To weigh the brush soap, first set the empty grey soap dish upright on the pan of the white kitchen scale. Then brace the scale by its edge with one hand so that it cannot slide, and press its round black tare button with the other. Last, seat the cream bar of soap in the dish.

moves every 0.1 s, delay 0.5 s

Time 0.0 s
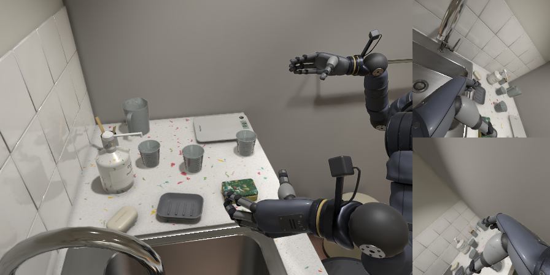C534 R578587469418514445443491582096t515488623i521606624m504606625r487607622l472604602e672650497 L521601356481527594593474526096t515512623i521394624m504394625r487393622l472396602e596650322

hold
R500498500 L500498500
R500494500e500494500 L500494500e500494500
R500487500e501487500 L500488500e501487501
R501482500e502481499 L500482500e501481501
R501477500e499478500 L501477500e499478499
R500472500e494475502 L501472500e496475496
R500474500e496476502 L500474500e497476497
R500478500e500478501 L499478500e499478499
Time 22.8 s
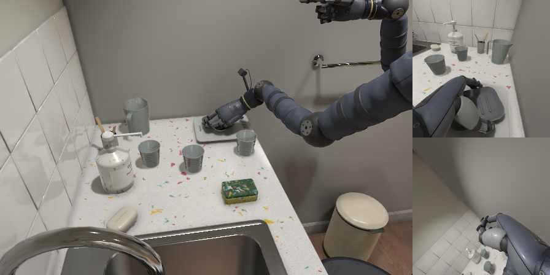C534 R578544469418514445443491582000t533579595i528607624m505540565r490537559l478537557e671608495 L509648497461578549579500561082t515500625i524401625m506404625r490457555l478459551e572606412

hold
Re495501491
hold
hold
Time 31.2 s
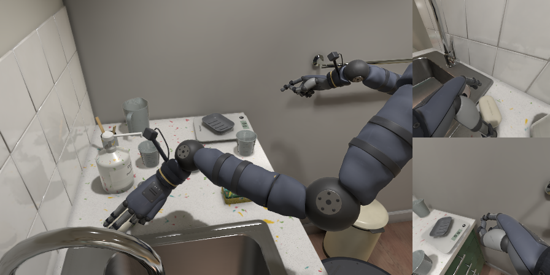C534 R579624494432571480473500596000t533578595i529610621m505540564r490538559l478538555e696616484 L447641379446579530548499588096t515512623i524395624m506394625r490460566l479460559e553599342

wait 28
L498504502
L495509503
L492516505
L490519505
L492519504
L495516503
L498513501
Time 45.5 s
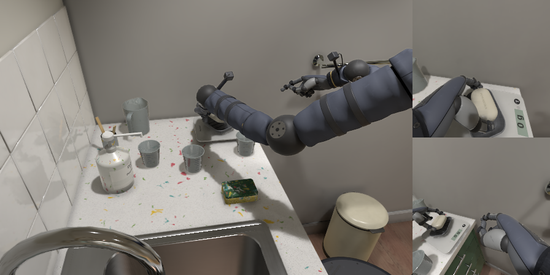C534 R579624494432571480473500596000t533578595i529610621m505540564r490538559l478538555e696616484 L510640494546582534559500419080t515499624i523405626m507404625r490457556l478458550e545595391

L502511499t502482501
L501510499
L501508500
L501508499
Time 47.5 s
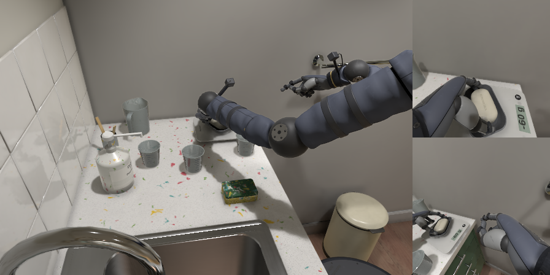C534 R579624494432571480473500596000t533578595i529610621m505540564r490538559l478538555e696616484 L511643493546582534559500419088t515504624i524400625m507400625r490457556l478458550e545596390

L518474461r500501505l500500502
L518475461r500500502
L517477462r500500502l500500502
L516480466
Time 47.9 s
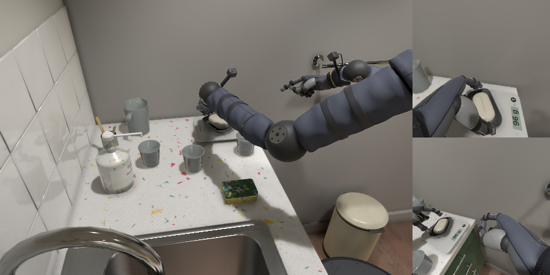C534 R579625494432571480473500596000t533578595i529610621m505540564r490538559l478538555e696616484 L512634489546582534559500419091t515506624i524401625m507400625r490459559l478460554e543595383

L514483470r500500501l501500501
L510486477
L507490484l500500501
L504495492l500501501
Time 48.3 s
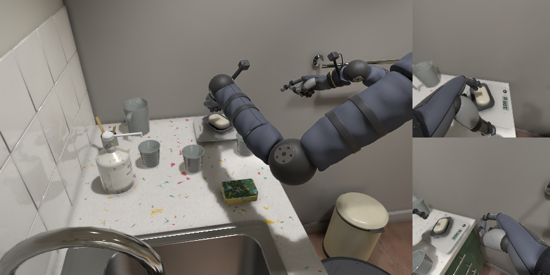C534 R579624494432571480473500596000t533578595i529610621m505540564r490538559l478538555e696616484 L520621471545582534559500420091t515506624i524400625m506400625r490460565l478460557e541593359

hold
hold
hold
hold
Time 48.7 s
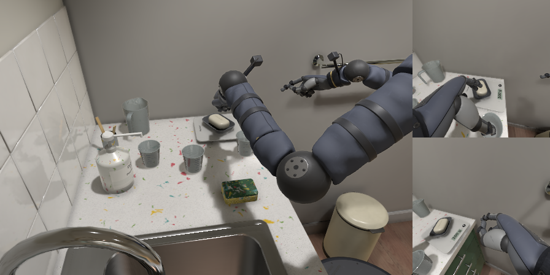C534 R579624494432571480473500596000t533578595i529610621m505540564r490538559l478538555e696616484 L525614460546582534559500419091t515506624i524400625m506400625r490460566l479460558e541589348

hold
hold
hold
hold
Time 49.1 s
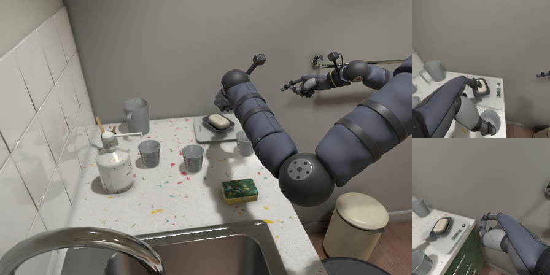C534 R579624494432571480473500596000t533578595i529610621m505540564r490538559l478538555e696616484 L526614459546582534559500419091t515506624i524400625m506400625r490460566l478461559e541589347

hold
hold
hold
hold
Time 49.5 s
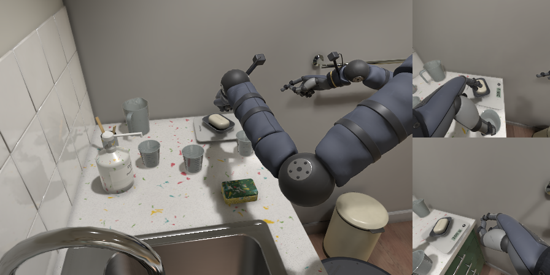C534 R579624494432571480473500596000t533578595i529610621m505540564r490538559l478538555e696616484 L526614459546582534559500419091t515506624i524400625m506400625r490460566l478461559e541589347

hold
hold
hold
hold
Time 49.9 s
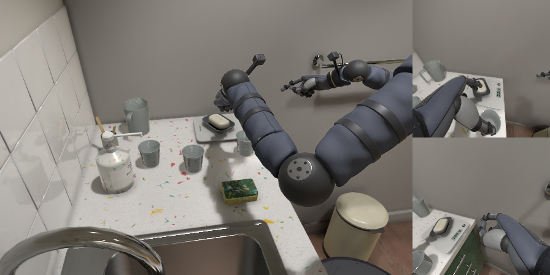C534 R579624494432571480473500596000t533578595i529610621m505540564r490538559l478538555e696616484 L526614459546582534559500419091t515506624i524400625m506400625r490460566l478461559e541589347

done
